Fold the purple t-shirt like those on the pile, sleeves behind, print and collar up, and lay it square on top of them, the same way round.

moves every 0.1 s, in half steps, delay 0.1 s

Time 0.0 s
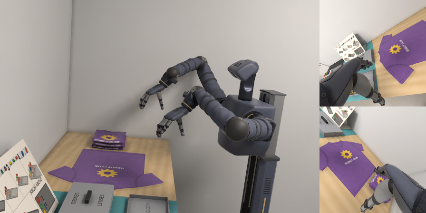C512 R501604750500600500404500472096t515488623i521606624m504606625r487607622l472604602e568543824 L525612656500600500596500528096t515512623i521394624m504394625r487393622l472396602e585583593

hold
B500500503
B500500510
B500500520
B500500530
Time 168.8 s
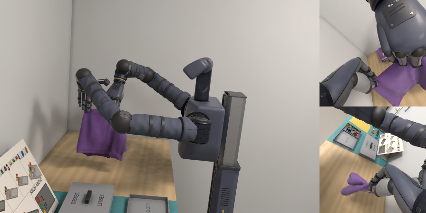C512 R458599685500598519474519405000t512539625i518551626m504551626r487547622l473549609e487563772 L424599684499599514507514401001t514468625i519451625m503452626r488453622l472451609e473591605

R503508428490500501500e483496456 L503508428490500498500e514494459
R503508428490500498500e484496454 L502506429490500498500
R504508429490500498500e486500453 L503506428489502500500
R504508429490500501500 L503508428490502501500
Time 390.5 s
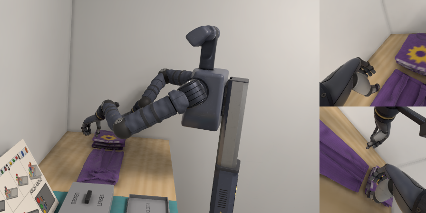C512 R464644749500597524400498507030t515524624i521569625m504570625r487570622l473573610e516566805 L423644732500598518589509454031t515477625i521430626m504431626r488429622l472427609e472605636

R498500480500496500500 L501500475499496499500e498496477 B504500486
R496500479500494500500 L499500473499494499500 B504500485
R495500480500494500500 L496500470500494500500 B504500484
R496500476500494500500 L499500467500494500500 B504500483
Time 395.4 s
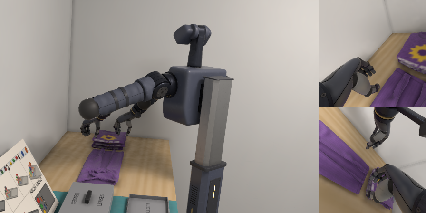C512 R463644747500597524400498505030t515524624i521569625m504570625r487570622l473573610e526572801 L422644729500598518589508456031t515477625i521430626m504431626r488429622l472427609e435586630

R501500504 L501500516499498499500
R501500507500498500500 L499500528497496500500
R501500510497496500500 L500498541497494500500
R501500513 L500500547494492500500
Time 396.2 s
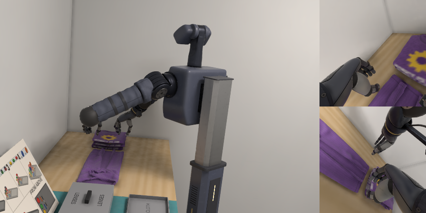C512 R463644750500598522400499502030t515524624i521569625m504570625r487570622l473573610e529571805 L422644744500599513592505462031t515477625i521430626m504431626r488429622l472427609e433600649

R501500510497496500500 L500500544496494501500
R500500508 L501500533497496500500
R500500506 L501500521
L500498508500498500500
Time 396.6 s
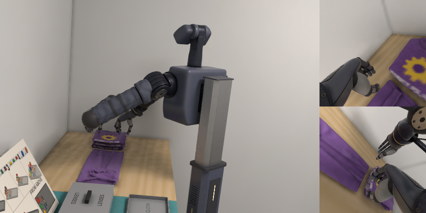C512 R463644752499598521400499500030t515524624i521569625m504570625r487570622l473573610e531570806 L423644751500599511594504465031t515477625i521430626m504431626r488429622l472427609e434604657

hold
hold
hold
L500502500
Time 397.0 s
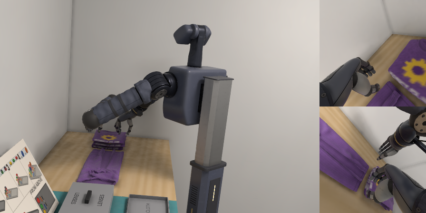C512 R463644752499598521400499500030t515524624i521569625m504570625r487570622l473573610e531570806 L423644753500599511594504466031t515477625i521430626m504431626r488429622l472427609e434604659

R500508500e500506500 L500510500e497506500
R500524500e500522500 L500526500e497522500
R500542500e500538500 L500540500e499538501
R500552500e500548500 L500550500e500546500
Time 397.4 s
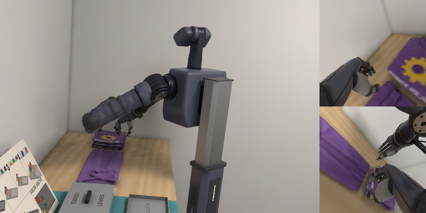C512 R464648752499598521400499500030t515524624i521569625m504570625r487570622l473573610e531573806 L423648752500599511594504466031t515477625i521430626m504431626r488429622l472427609e433606659

R501554501e501554499 L500554500e503548500
R501548501e501548501 L500548500e503546500
R500542500e500542500 L500542500e500542500
R500532500e499534501 L500532500e499538501
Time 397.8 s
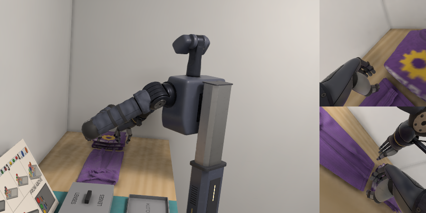C512 R464659752499598521400499500030t515524624i521569625m504570625r487570622l473573610e531583806 L423659753500599511594504466031t515477625i521430626m504431626r488429622l472427609e434616659

R500516500e500520503 L499516499e496526501
Le499510501
hold
L503500500
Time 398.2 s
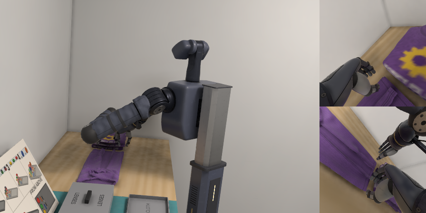C512 R463662752499598521400499500030t515524624i521569625m504570625r487570622l473573610e531588806 L422662752500599511594504466031t515477625i521430626m504431626r488429622l472427609e433622659

L503502500
hold
R500504500 L500504500
R500508500500498500500 L500508500497500500500
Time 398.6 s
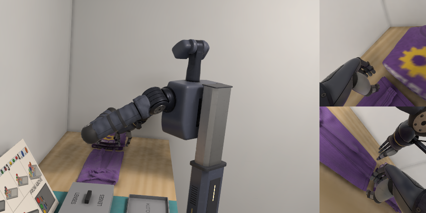C512 R463662752499598521400499500030t515524624i521569625m504570625r487570622l473573610e531588806 L422662752500599511594504466031t515477625i521430626m504431626r488429622l472427609e433622659

R500516500 L503516500497498500500
R499524501500498500500 L501522501
R500526500497498500500 L501528501497498500500
R500526500497498500500 L501528501497498500500
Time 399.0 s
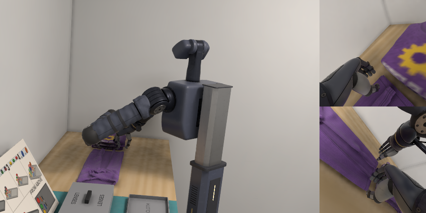C512 R463667752499598520400500498030t515524624i521569625m504570625r487570622l473573610e531591806 L423667753500600509594503467031t515477625i521430626m504431626r488429622l472427609e435624660

R499526501500498500500 L503526500497498500500
R499526501500496500500 L503526500497498500500
R501522499 L501520501
R500516500 L500514500499498499500
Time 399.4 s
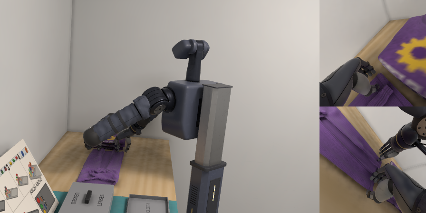C512 R463672752499598520400500496030t515524624i521569625m504570625r487570622l473573610e532594806 L423672753500600507595502468031t515477625i521430626m504431626r488429622l472427609e436625660

L500508500
hold
hold
R500500500499500499500
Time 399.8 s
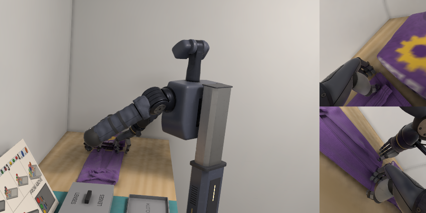C512 R463673752499598520400500496030t515524624i521569625m504570625r487570622l473573610e532595805 L423673753500600506595502469031t515477625i521430626m504431626r488429622l472427609e436626661

hold
hold
L501498501
hold
hold
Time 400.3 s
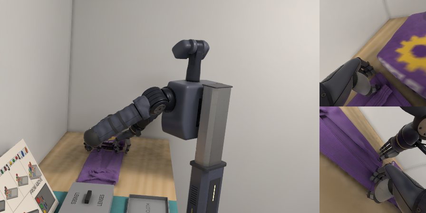C512 R463673752500598519400500496030t515524624i521569625m504570625r487570622l473573610e532595805 L423673753500600506595502469031t515477625i521430626m504431626r488429622l472427609e436626661

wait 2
R500504500 L500504500
R501508501 L500506500
R501508501 L500506500
R500508503 L500506500
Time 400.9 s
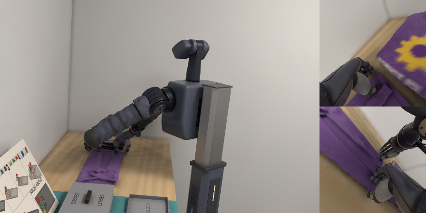C512 R463674752500598519400500496030t515524624i521569625m504570625r487570622l473573610e532596805 L423674753500600507595502469031t515477625i521430626m504431626r488429622l472427609e436626661

R500508503500500500500 L500506500
Ri500501501 L500506500
R501508501
Ri500502501 L499506501t500500499
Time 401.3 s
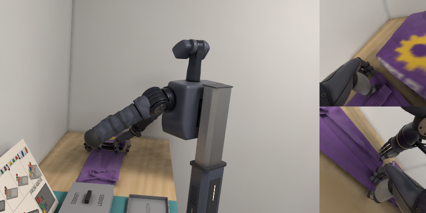C512 R463674752498598519400499496030t515524624i521569625m504570625r487570622l473573610e532596805 L423674753500600507595502469031t515476625i521430626m504431626r488429622l472427609e436627661

L499508501
hold
Lt501500500
Ri500503501
hold
Lt501500501
hold
Lt502500501
Ri501503500
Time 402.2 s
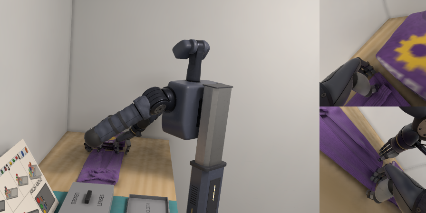C512 R463674752498598519400499496030t515524624i521569625m504570625r487570622l473573610e532597805 L423674753500600507595502469031t514476624i521430626m504431626r488429622l472427609e437627661

hold
Rt500505500i501496500m500495500r500494500l500496500 Lt501495500i500506500m500506500r500506500l500505500
R500508503i500497500
Ri500496500m500495500r500494500l500495500 Li500506500m500506500r500506500l500505500
Rt500504500i500495500m500495500r500494500l500495500 L499506499t501495500i500506500m500506500r500506500l500505500
Rt500504500m500495500r500494500l500495500 Lt500495500i500506500m500506500r500506500l500505500
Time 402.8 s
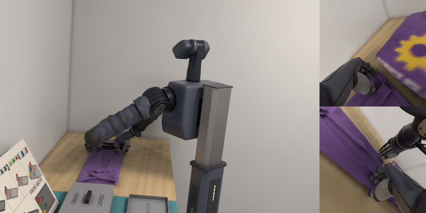C512 R463674752498598519400499496022t515529624i521567625m504565625r487564622l473568610e532597805 L423674753501600507595502469022t515474625i521436626m504437626r488435622l472433609e437627661

Rm500495500r500494500l500494500 Lt500495500i500506500m500506500r500506499l500506500
Rt500504500i500495500m500495500r500494499l500494500 Lt500494500i500506500m500506500r500506499l500506500
Rt500504500i500499500m500495500r500494500l500494500 L497508500t500493500i500506500m500506500r500506500l500506500
Rt500504500m500495500r500494500l500494500 Lt500492499i500507499m500506499l500506500
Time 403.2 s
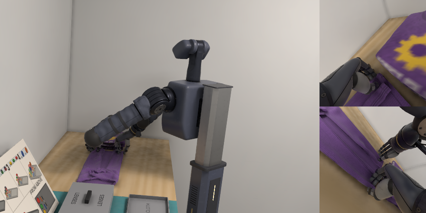C512 R463674752498598519400499496014t515533624i521565626m504559626r487557622l472561610e532597805 L424674753501600507595502469012t515471625i521443626m504444626r488443621l472440609e437627661

Rt500504500m500494500r500495500l500494500 Lt500498499i500507499m500506499r500505500l501506500
Rt500504500m500494500r500494500l500494500 Li500506499m500506499r500505500l501506500
Rt500505500m500494500r500495500l500494499 L497506500i500505499m500505500r500505500l500506500
Rt500505500m500493499l500494499 L497506500t501494499i500501499m500500499r500505500l500505500
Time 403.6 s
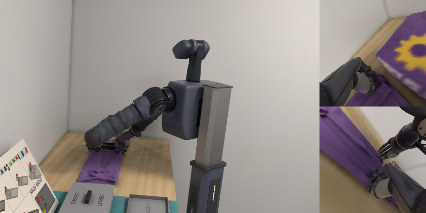C512 R463674752498598519400499496006t515537625i521565626m504552626r487549622l472553610e532597805 L423674753500600507595502469004t515470625i521450625m504451626r488450622l472448610e437627661

R503508503t500505500m500494499 Lt501485497i500504498m500501498
Rt500506500 Lt502478493i499508496m500503497
Rt500507499 L497508500t502477492i499509496m500505497
Rt499508499
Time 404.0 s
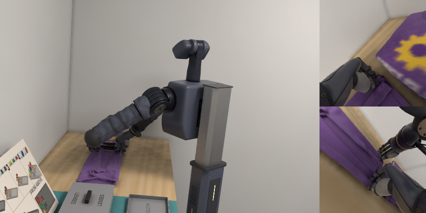C512 R463674752498598519400499496002t516540626i521565626m503550627r487547622l472549609e532596805 L424674753500600507595502469001t515466624i521450625m504449625r488453622l472451610e437627661

Rt500509497i500496499m501494498r500502500l500503500 Li499510496
Rt501516493i500492498m501492496
Rt502525490i500486496m501490495r500500499l500501500
Rt501523491r500499500 Lm501506498
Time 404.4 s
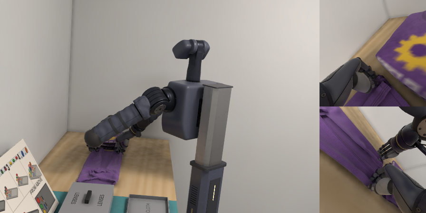C512 R463674752498598519400499496000t517544624i521564625m503550627r487549622l472551609e532596805 L423674753500600507595502469001t515466624i521450625m504450625r488453622l472451610e437627661

hold
hold
Lt502478492
Li499511496m500506497
hold
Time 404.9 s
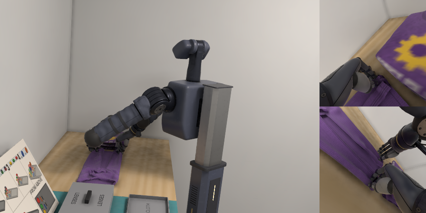C512 R463674752498598519400499496000t518547624i521563625m503549627r487548622l472550609e532596805 L423674753500600507595502469001t515466624i521451625m504450625r488453622l472451610e437627661

hold
Lt502477492i498511495m501507497
hold
R501506501 L499504499
R501502501 L499500499m500508497
R501492501501500499500 L496490498501498501500t502477492
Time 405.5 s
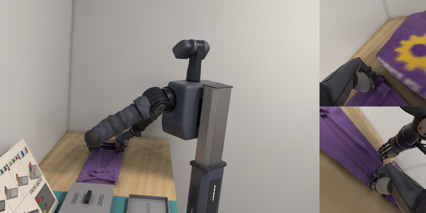C512 R463674752499598519400499496000t518547624i521563625m503549627r487548622l472550609e532596805 L423674753500600507595502469000t515466625i522451625m504450626r488453622l472451610e437627661

R500478500503500497500 L496478498
R499468499 L497466497503500503500
R499462499501500499500 L497460497
R500460503 L497462500
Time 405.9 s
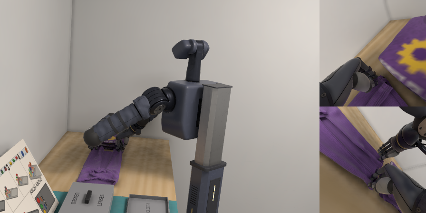C512 R463670752500598520400501496000t518548624i521563625m503548626r487548622l472550609e532594806 L423670753499600508595503470000t515465625i522451625m503450627r488453622l472451610e436626660

R500462506e500470506 L497462506
R497464511e503466509 L496462510
R495464515 L497464514
R497464520 L497466517
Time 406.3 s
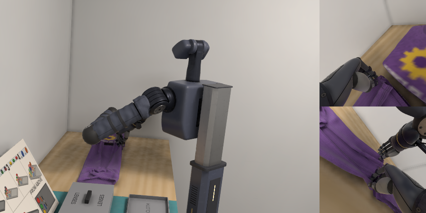C512 R463662754500598521400501496000t518548624i521563625m503548626r487548622l472550609e532587807 L422661753499600508595504470000t515465625i522451625m503450627r488453622l472451610e434623662

R497468523 L497468520
R497476520 L497474520
R497484514 L497484514
R497490508 L498492507
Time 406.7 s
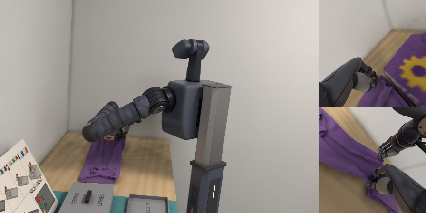C512 R462655758500598521400501496000t518548624i521563625m503548626r487548622l472550609e534583810 L421655757499600508595504469000t515465625i522451625m503450627r488453622l472451610e433622666

hold
R500500500
hold
hold
hold
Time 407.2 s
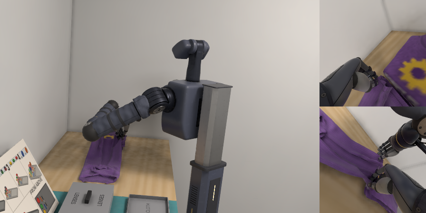C512 R461654759500598521400501496000t518548624i521563625m503548626r487548622l472550609e535582810 L421654758499600508595504469000t515465625i522451625m503450627r488453622l472451610e433622668

R500498503 L500498503
R500496506 L500496506
R498492513 L498492513501500499500
R498490518501500501500 L498490518
R498486527 L498486527
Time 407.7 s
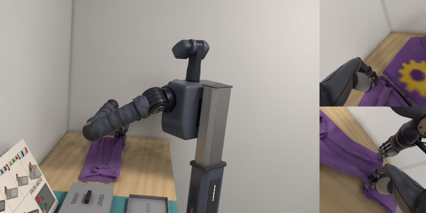C512 R461653761500598521400501496000t518548624i521563625m503548626r487548622l472550609e536581811 L421653760500600509595503470000t515465625i522451625m503450627r488453622l472451610e433622669

R496484534 L498484532501500501500
R495482541 L496482537e496492537
R495482544501500501500 L496482542503500500500e498490541
R495484547 L495484547
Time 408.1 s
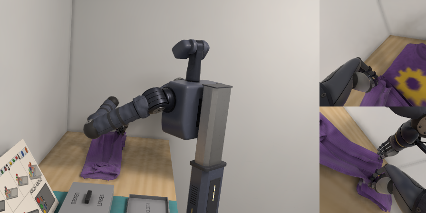C512 R460650768499598521400500496000t518548624i521563625m503548626r487548622l472550609e539579814 L420649767499600509595504470000t515465625i522451625m503450627r488453622l472451610e432621676

R496488548503500500500e521482513 L496490548
R496494548e520486512 L497496549
R496500551e518492510 L497498549503500500500
R497504552 L496502551
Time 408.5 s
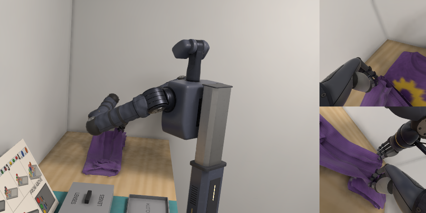C512 R459647779499597523400500496000t518548624i521563625m503548626r487548622l472550609e544575816 L419648778500599510595503470000t515465625i522451625m503450627r488453622l472451610e433620686

R497504552501500501500 L496504551
R496504551 L497504549
R497506552 L497504549
R497506549 L497506549503500500500
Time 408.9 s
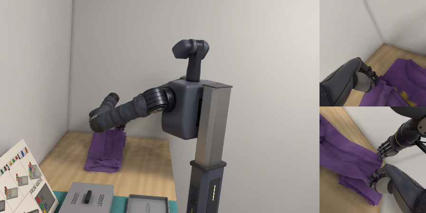C512 R458649791499597523400500496000t518548624i521563625m503548626r487548622l472550609e550575819 L418649790500599511595504470000t515465625i522451625m503450627r488453622l472451610e437619698

R497508549503500500500 L497508549
R497510549 L497510549
R497512549 L499512548501500501500
R499516548e510502504 L497514547
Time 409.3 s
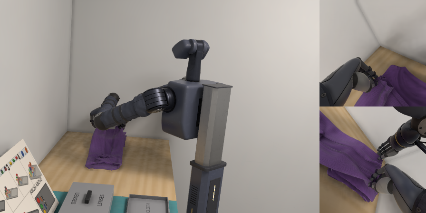C512 R458651802499597524400500496000t518548624i521563625m503548626r487548622l472550609e553576821 L418651801500599512595504470000t515465625i522451625m503450627r488453622l472451610e441618707

R500518544503502500500e506504503 L499518545503500500500
R498518538e506508503 L499518540
R498520532e501510501 L498518532
R499518528 L499516525501500501500
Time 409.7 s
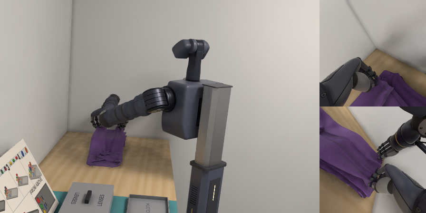C512 R458654810499597526400500497000t518548624i521563625m503548626r487548622l472550609e554577821 L418654809500599513595504470000t515465625i522451625m503450627r488453622l472451610e444616713

R498512521 L500512520
R500506514 L500508514503500500500
R501504507 L498506507
L500502503
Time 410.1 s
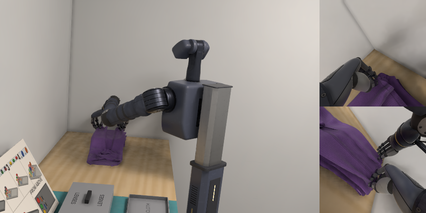C512 R458657814499597526400500497000t518548624i521563625m503548626r487548622l472550609e554579821 L417657813500599514595504470000t515465625i522451625m503450627r488453622l472451610e447616717

hold
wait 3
R500504503 L500504503
R500506506 L501506504
R501510507501498499500 L501510507499500501500
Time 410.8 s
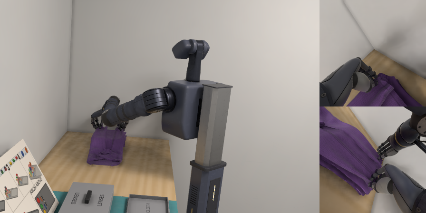C512 R458657814499597526400500497000t518548624i521563625m503548626r487548622l472550609e554579821 L417657813500599514595505470000t515465625i522451625m503450627r488453622l472451610e447616718

R503512509 L503512509
R504512507 L503512509
R503512509 L500514508
Lm502508496
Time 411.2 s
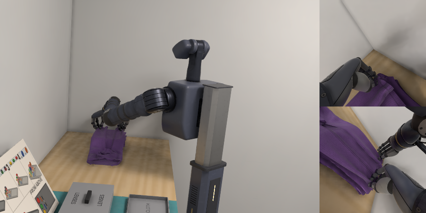C512 R458658815499596526400500496000t518548624i521563625m503548626r487548622l472550609e554580821 L418658814499599514595505470000t515465625i522451625m503450627r488453622l472451610e449616719

R503512509 L501514507
hold
R503512509
hold
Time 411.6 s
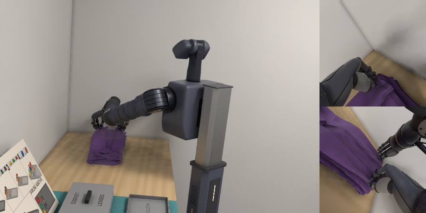C512 R458658815498596526400499496000t518548624i521563625m503548626r487548622l472550609e554580822 L418658814499599514595505470000t515465625i522451625m505450627r488453622l472451610e449616720

hold
R498504504500500500500 L498504504
hold
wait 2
R500504503
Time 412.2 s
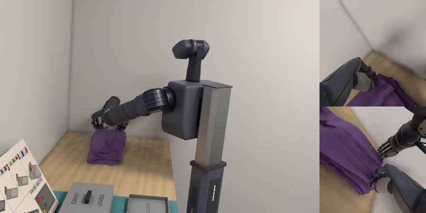C512 R458658816498597526400499496000t518548624i521563625m503548626r487548622l472550609e555580822 L418658815499599514595505469000t515465625i522451625m505450627r488453622l472451610e449616720

R499504501 L499506501
R499502501500500500500 L499502501
hold
R500502503
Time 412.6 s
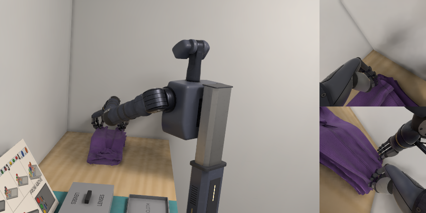C512 R458658816498596526400499496000t518548624i521563625m503548626r487548622l472550609e555580822 L418658815499599514595505470000t515465625i522451625m505450627r488453622l472451610e449615720

hold
Rt499517492
Rt498508496i499493498m501500498r500505500l499505501 Lt501485495i498505498m500501497r499494500l499495500
Rt497491500i499500499m500514501r500513500l499511501 Lt500499498i499491500m499489500r499487501l498487501
Rt497480500i500505500m501517500r500516500l500518501 Lt500509500i500483501m499480501r499479500l500481500
Rt497478500i500507500m501519499r500518501l501516500 Lt500512500i500482500m500484499r500484500
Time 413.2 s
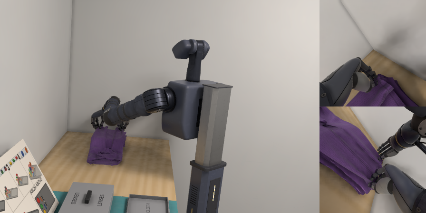C512 R458658816498596526400499496000t518547624i521563625m503551626r487552622l471554609e555580822 L418658815499599514595505470001t515464624i521449626m504447626r487448622l471447610e449616720

Rt498481500i500507501m501511499r500511500 Lt500513501i500486500m500490499r501490499l501492499
Rt499492500i500506501l501505499 Lt500511500i499494499r501496500l501494499
Ri500505501 Lt500508500i500499500
Lt500506500r500499500
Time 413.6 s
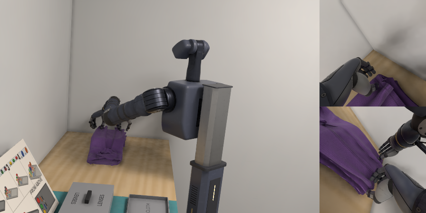C512 R458658816498596526400499496029t515524624i521568625m504569625r487569622l472570609e555580822 L417658815499599514595505470029t515475624i521431625m504431626r487432622l472431609e449615720

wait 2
Ri501503501 Lt500502501
Ri501502501 Lt500501501
Lt500500501
hold
Lt500500501
Ri500501500
Lt501499500
hold
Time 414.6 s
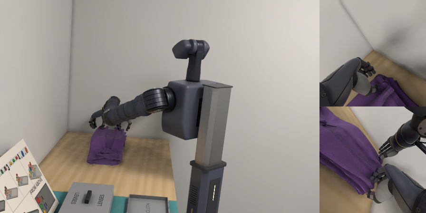C512 R458658816498596526400499496030t515524624i521570626m504569625r487569622l472571609e555580822 L418658815499599514595505470031t515477625i521431626m504431626r488431622l473428609e449615720

R501502501500500497500 L500504500
R504500502i500501500 L501502501501502501500t500499500
R506486500499498496500 L500490500501506501500
R504472499499496496500i500499499 L497474497500510503500t501499500
R506462494500492494500 L496462493500512503500
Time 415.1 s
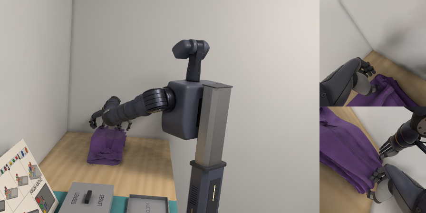C512 R458657816499597526400501495031t515524624i521571626m504569625r487569622l472571609e555579822 L418657815499599514594505468030t515476625i521431626m504431626r488431622l473428609e448616719

R509460489499490496500i500498500 L496460490500514500500t500499500
R510462482499488496500 L498462483500516500500
R510468476499488496500 L496464479499518501500
R512470469497488497500 L495468472499518501500
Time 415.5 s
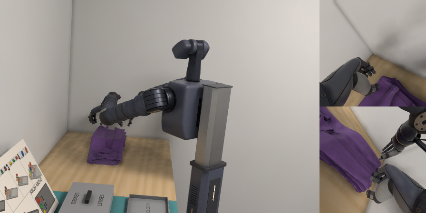C512 R460649813501597525401504488030t515524624i521569625m504569625r487569622l472571609e557573822 L417649813500599514591506458029t515475625i521431626m504431626r488431622l473428609e444614715

R512472461496486496500e506478500 L495470466499518501500
R514474454496484496500e500474497 L497474459499520501500
R514478445496484496500 L497476453499520501500
R516482438494484497500 L494480448497522503500
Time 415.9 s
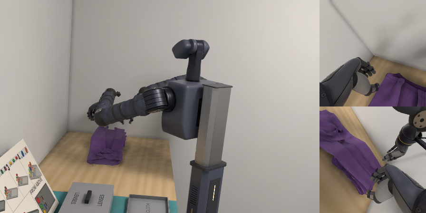C512 R463643805501597523403506478029t515524624i521569625m504569625r487569622l472571609e558568822 L416643806500599513584507446029t515475625i521431626m504431626r488431622l473428609e438614706

R516486435494482497500 L494482445497522503500
R514490440496484496500 L496490446497520503500e475494439
R513494447496486496500 L497494453499516501500
R509496461496490498500 L498496466499512501500
